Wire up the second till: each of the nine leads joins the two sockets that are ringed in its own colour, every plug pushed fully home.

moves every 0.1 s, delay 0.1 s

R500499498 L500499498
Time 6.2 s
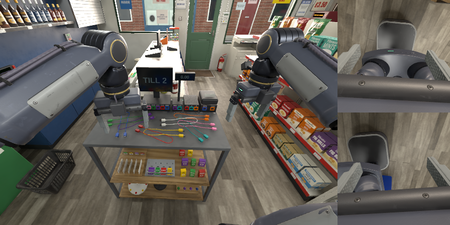C538 R568575336500600500598500518110e576539262 L469575323500600500598500518110e434537257 E489538

B504500498
B514498492
L499500501 B528496483
L499501503 B542494475
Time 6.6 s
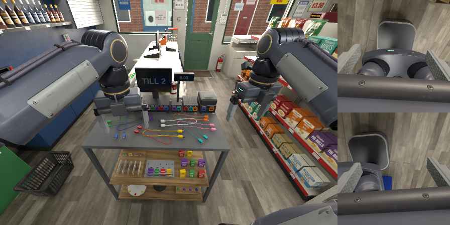C538 R569575336500600500598500518110e576539262 L469574324500600500598500518110e434537256 E489538

R499501504 B552492469
B558491466
B561490463
B559491464
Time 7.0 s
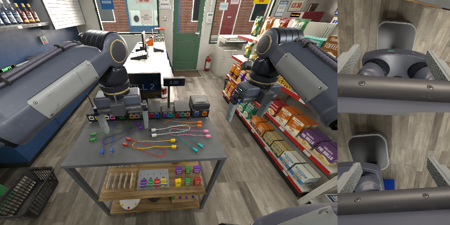C538 R568575336500600500598500518110e576539260 L469575324500600500598500518110e434537252 E489538

B554492468
B548493472
B537494478
B522497486
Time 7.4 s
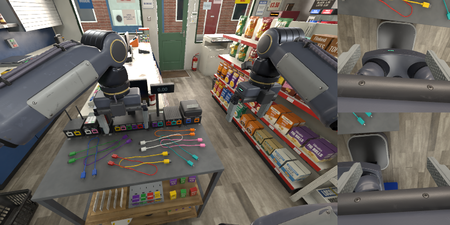C538 R568575336500600500598500518110e576539259 L469575323500600500598500518110e434537253 E489538

hold
hold
hold
hold
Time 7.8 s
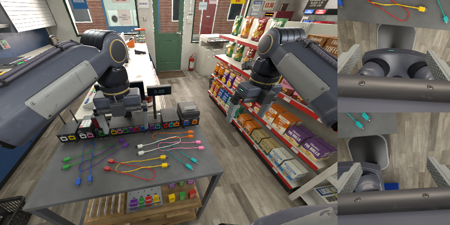C538 R568575336500600500598500518110e576539261 L469575323500600500598500518110e434537256 E489538

hold
hold
R500499498
hold
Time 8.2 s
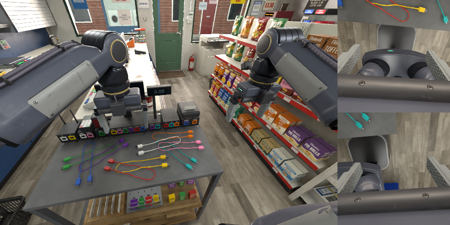C538 R568575336500600500598500518110e576539262 L469575323500600500598500518110e434537256 E489538

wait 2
E502503
E514518
E532540
E544555
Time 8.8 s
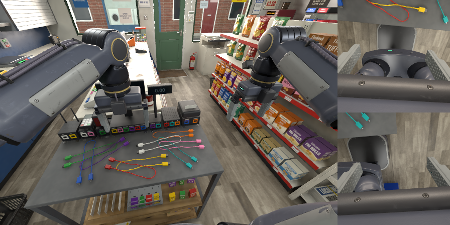C539 R570575336500600500599500517110e576539261 L470574324500600500599500517110e435537258 E490539

E539550
hold
hold
hold
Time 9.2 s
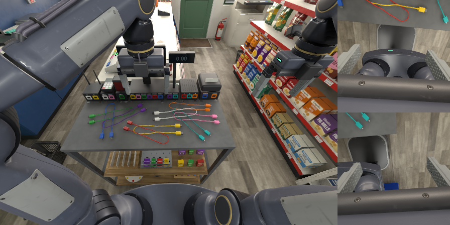C551 R586570326500600500600500501110e581535251 L486570330500600500600500501110e440532270 E499551

hold
hold
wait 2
R497507506501498500496 L491506500501500500495
R495516514502496500488 L481515502503500500484
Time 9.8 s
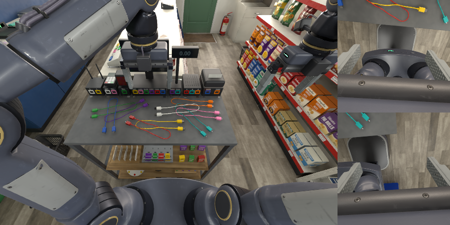C552 R587570325500600500600500499110e581534251 L487570331500600500600500500110e441532271 E500552

R492526525504493500500 L469524506505500500500
R490534533506490500488 L460532508506500500481
R489540538506489501500 L454537509507500500500
R489541540506489501491 L453537509507500500488
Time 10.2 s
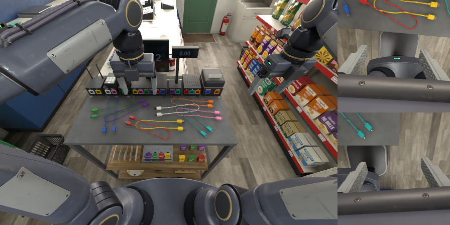C552 R585581335500600505600500510088e582535255 L476580333500600506600500500083e433532265 E500552

R489542540507489501500 L453537509507500500500
R488543541507488501491 L452538509507500500489
R488541540507488502500 L453537509507500500500
R488543542507488502490 L452538509508500500488
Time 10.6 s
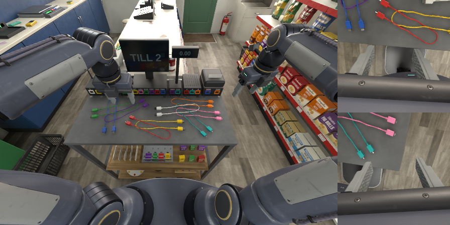C552 R580599353497599513597500526070e583536267 L456597338500599516600500500059e425534257 E500552

R489543542507488502500 L453539509508500500500
R489542542506488503491 L453538509507500500490
R489542541506489503500 L454537509507500500500
R488542541506489503492 L457534509507499500495
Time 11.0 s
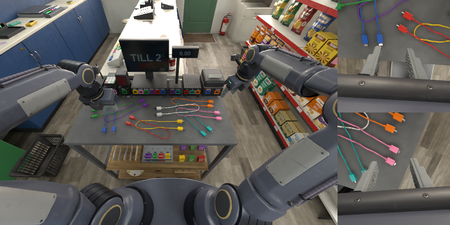C552 R576617371490597520590500543051e586542283 L435613342501597526600500499037e423534253 E500552

R488541540506489503500 L466527507506499501500
R490539538506489503496 L476519504504500501500
R493530530505491503500 L488509501
R495520520504494502500 L496502500
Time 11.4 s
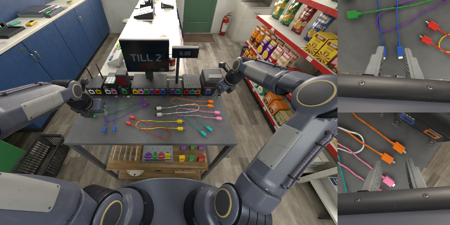C552 R571635388482595525582500557039e588553299 L421626346500594534600500500032e424534256 E500552

R498510510
hold
hold
hold
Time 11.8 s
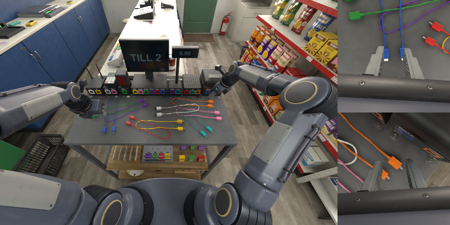C552 R570641393479594527579500561039e589558304 L420626346500594534600500500032e424534257 E500552

hold
hold
L501499498
R499498499
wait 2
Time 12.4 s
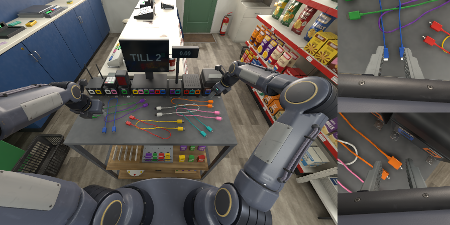C552 R569640393479594527579500561039e589558304 L420626346500594534600500500032e424534256 E500552

hold
R501508499
R501517499
R501524499
R501525499
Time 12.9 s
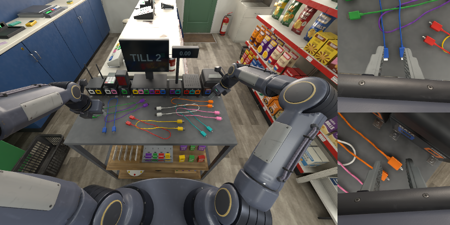C552 R569644393479594527579500561039e589559305 L420626346500594534600500500032e424534256 E500552

R501522499
R501517499500500500461
R500508499
R500503498
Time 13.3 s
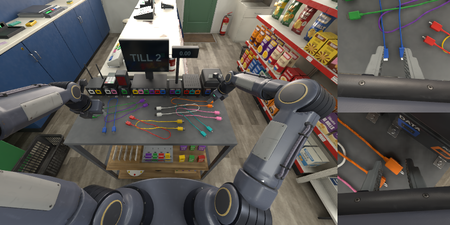C552 R570653393479594527579500561039e590563308 L420626346500594534600500500032e424534256 E500552

hold
R500499499
hold
R500498498
R499495491
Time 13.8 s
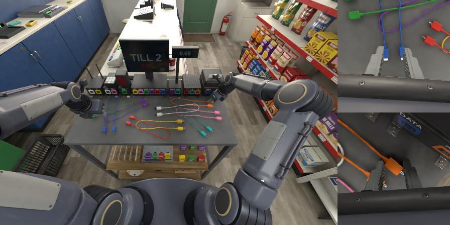C552 R570654393479594527579500561031e590563308 L420626346500594534600500500032e424534256 E500552

R497492484500503500500
R489492479500514500500
R481495478500525500500
R476497479500532500500
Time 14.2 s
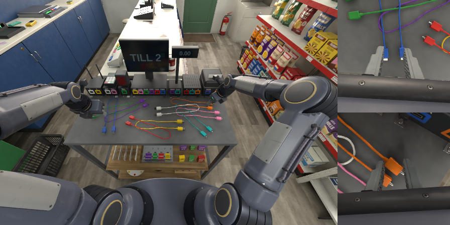C552 R567652387483594530587500550031e588557304 L420626346500594534600500500032e423534256 E500552

R473498479500535500500
R472498479499537500500
R472499479499537500500
R474500480500533500500
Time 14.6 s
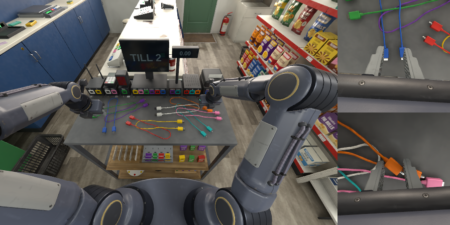C552 R555652378500594534600500500031e571546300 L420626346500594534600500500032e424534256 E500552

R476502481500528500500e458493496
R482505485500518500500e472497498
R489508489500507500510
R495505495500501500508
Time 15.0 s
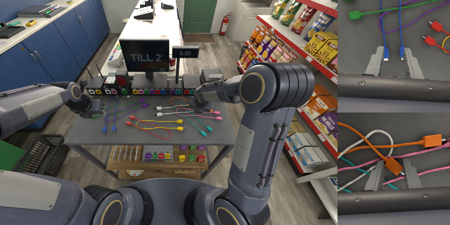C552 R547653372511594532595500468031e553543298 L420626346500594534600500500032e424534257 E500552

hold
R500500499
R500498499500500501496
R500492499
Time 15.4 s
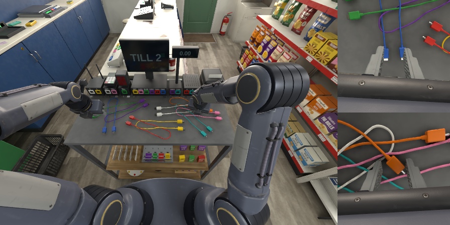C552 R546654370512594532594500467037e552543299 L420626346500594534600500500032e424534256 E500552

R500484499501500500497
R501475499
R501469499
R501472499
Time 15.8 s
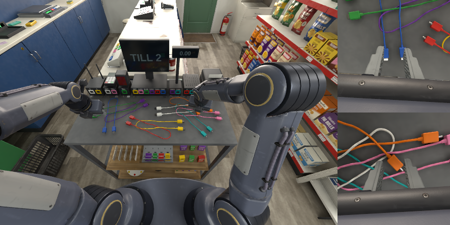C552 R546646370512594533594500467034e554541295 L420626346500594534600500500032e424534256 E500552

R500480499
R500489499
R500496499500500500497
R500499500500500500497
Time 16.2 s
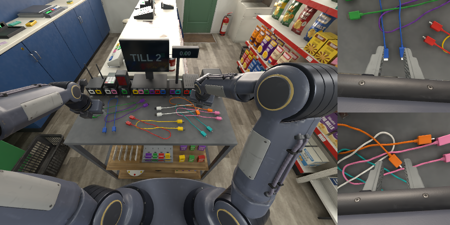C552 R546639370511594533594500467034e556538290 L420626346500594534600500500032e424534257 E500552

R500500499500500500497
R501500499
hold
hold
hold
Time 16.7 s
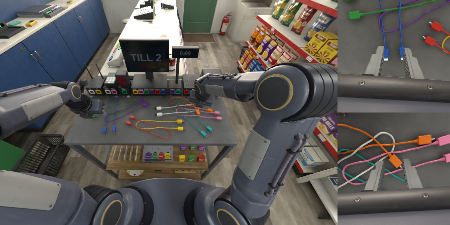C552 R546639370512594532594500467031e556538290 L420626346500594534600500500032e424534257 E500552

R509496494500498500500 L497501503500494500500
R519493487500495500500 L492503507500486500500
R533489479500492500500 L487505512500477500500
R543486472500490500500 L483507517500470500500
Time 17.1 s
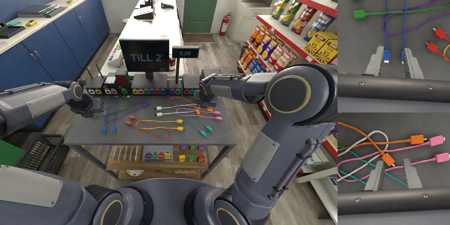C552 R551638367510594533596500471031e560537287 L418627348496594534599500514032e424534259 E500552

R548484469500488500500 L481508520501466500500
R549483468500488500500 L480509520501465500500
R548483468499488500500 L479510520500464500500e521505542
R545484470499489500500 L479510520500463500500e524508545
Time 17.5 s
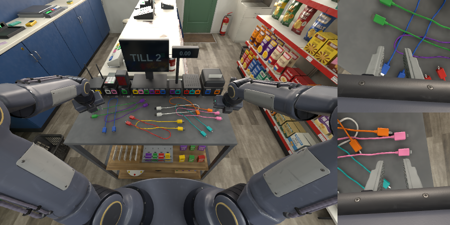C552 R571631354504594535599500488031e575534270 L409632357480594527580499559032e429535272 E500552

R536488477500491500500 L480509521500463501500e522513545
R524492484500494500500 L479509520500463501500e519517544
R512496492 L479510519501463500500
R504498497 L479510520501464500500
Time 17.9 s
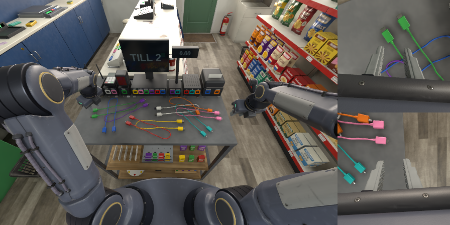C552 R584626345500594534600501500031e580534257 L400636366468594512537500593032e438540292 E500552

L480509519500465500500
L482508517500468500500
L486507513501475500500
L490505509501483500500
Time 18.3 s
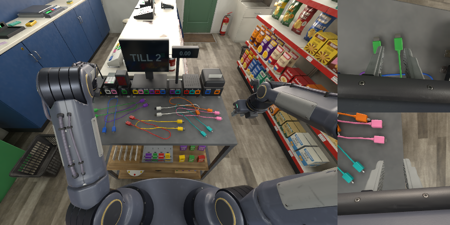C552 R585626345500594534600500500031e581534256 L392640374466594495488500599032e442552309 E500552

L495501504500491500500
hold
L500499499
hold
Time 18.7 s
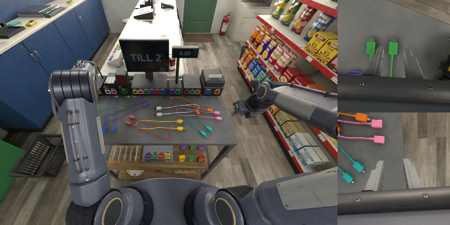C552 R585626345500594534600500499031e581534256 L390641376467594491476500597032e441558315 E500552

hold
hold
L500507499500500501496
L500516499
L500522499
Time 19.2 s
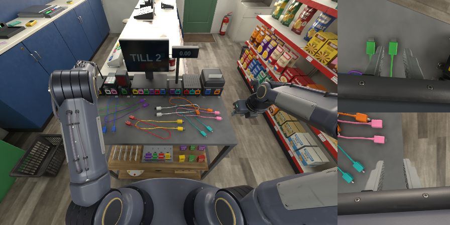C552 R585626345500594534600500499031e581534256 L390642376467594492476500597032e441558315 E500552

L500525498
L499522498501501500500
L499517499
L500509499
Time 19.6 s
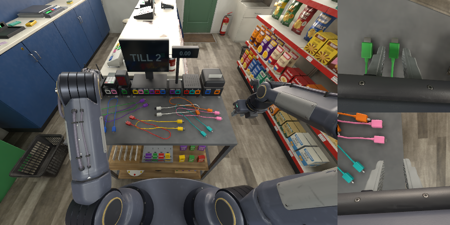C552 R585626345500594534600500499031e581534256 L390652376466594492476500597028e441561318 E500552

L501503499
hold
L500499500500500500472
hold
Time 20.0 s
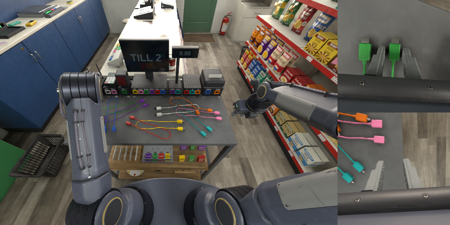C552 R585626345500594534600500499031e581534256 L390655376466594492477500597028e441562319 E500552

L500499499
hold
hold
hold
hold
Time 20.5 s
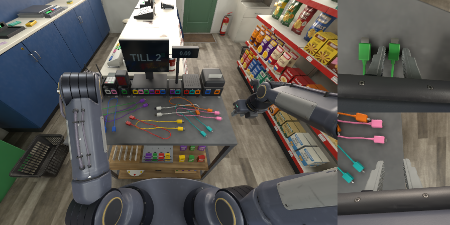C552 R585626345500594534600500499031e581534256 L390654376466594492477500597020e441562319 E500552

hold
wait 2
L500488499
L502475499500501500500
L509463501500506500500
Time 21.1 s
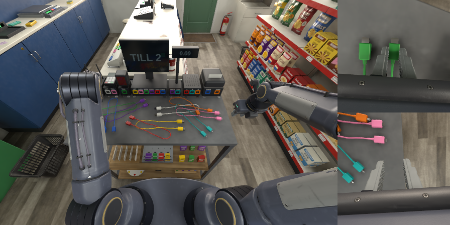C552 R585626345500594534600500499031e581534256 L390653376466594492477500597017e441562318 E500552

L518459503500513500500
L534470507500524500500
L548486510500534500500
L554496512500539500500
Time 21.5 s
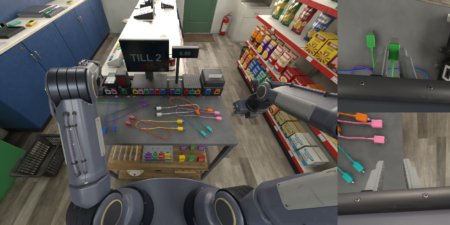C552 R585626345500594534600500499031e581534256 L398638378466594499497499600017e444553310 E500552

L556499512500540500500
L554499511500539500500
L556499512500540500500
L555500512500539499500
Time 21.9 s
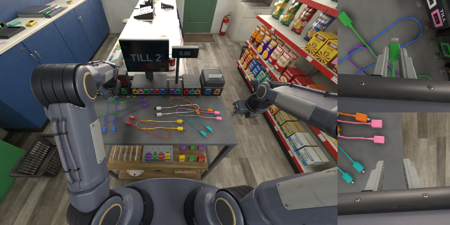C552 R585626345500594534600500499031e581534256 L422637383470594519553500585017e448546303 E500552

L556500512500540499500
L554500511500539500500
L553501511500538500500
L551508512500535500500
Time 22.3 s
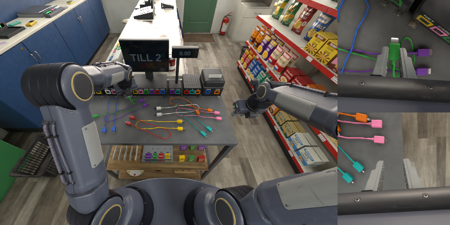C552 R585626345500594534600500499031e581534256 L443637388484594530588500548017e447545301 E500552

L546517513500530500500
L531523511500518500500
L516522507500507499500
L506513503
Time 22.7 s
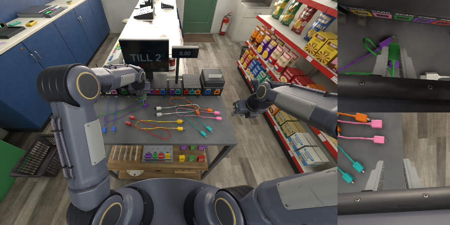C552 R585626345500594534600500499031e580534256 L464644394499594534600501501017e447550307 E500552

hold
hold
hold
hold
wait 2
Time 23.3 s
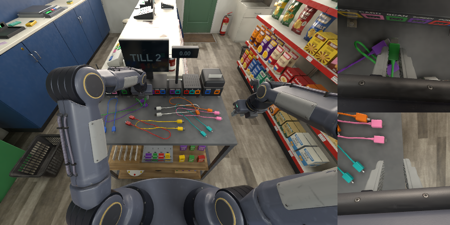C552 R585626345500594534600500499031e580534256 L466647395500594534600500499017e448552310 E500552

L499499499
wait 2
L499499507
L499499514
L499499517500501500500
L499499516
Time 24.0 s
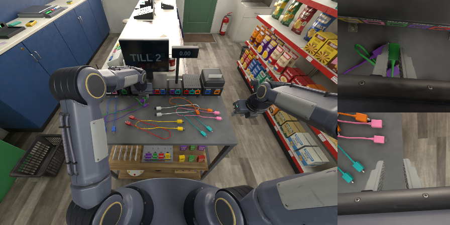C552 R585626345500594534600500499031e580534256 L466647398500594534600500499017e448553312 E500552

L500499515501500500500
L500499514
L499499516503500500500
L499500520505500500500
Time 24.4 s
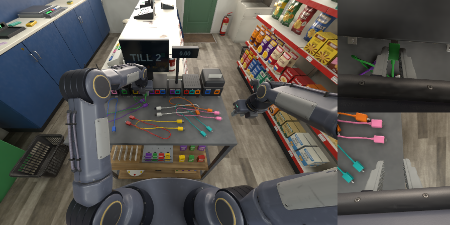C552 R585626345500594534600500499031e580534256 L466647403500594533600500499017e449558316 E500552

L499499517
L498499516506500500500
hold
hold
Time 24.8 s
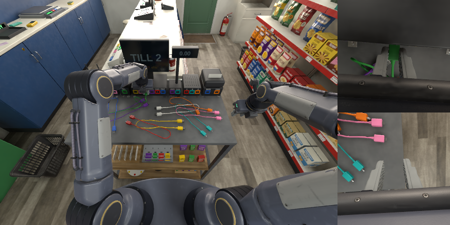C552 R585626346500594534600500499031e580534258 L466647406500594533600500499017e449559318 E500552

L499499507503500500500
L499499501502500500510
L499499499501500500509
hold
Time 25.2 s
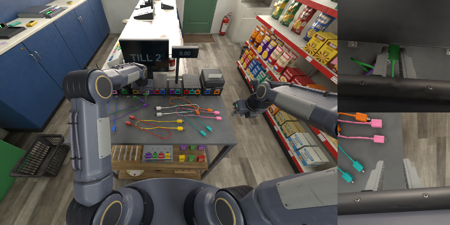C552 R585626346500594534600500499031e580534257 L466647405500594533600500499017e449558316 E500552

hold
hold
hold
L499497498
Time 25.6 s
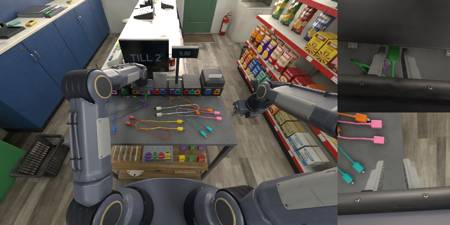C552 R585626345500594534600500499031e580534256 L466647404500594534600500499026e449558316 E500552

L499488495
L497479490500498500500
L484477482500489500500
L468481476500477500503
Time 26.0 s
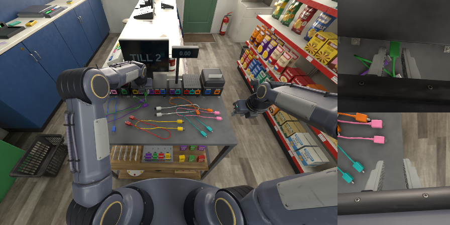C552 R585626345500594534600500499031e581534256 L465644403500594534600500499026e448555313 E500552

L454489473500467500500
L447498472500462500500
L444502471500459500500
L444502471500459500500
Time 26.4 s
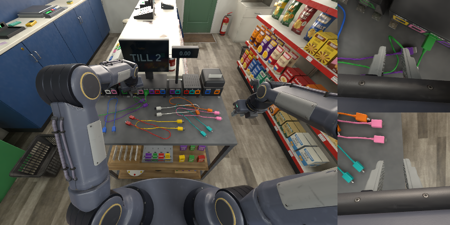C552 R585626345500594534600500499031e580534256 L451638394488594532594500535026e449547305 E500552

L444502471500459500500
L444503471500459500500
L445502471500460500500
L445502471500460500503
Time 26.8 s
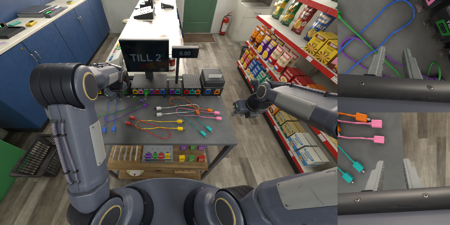C552 R585626345500594534600500499031e581534256 L424639380471594517551500586029e449545302 E500552

L446502472500461500500
L449502473500463501500
L460502479500471501500
L472501484500479500500
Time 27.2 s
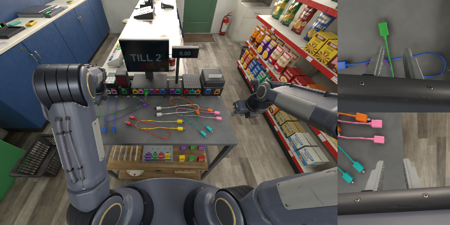C552 R585626345500594534600500499031e581534256 L404640370466594501502500600031e446548305 E500552

L487500492500489500500
L495499497
hold
hold
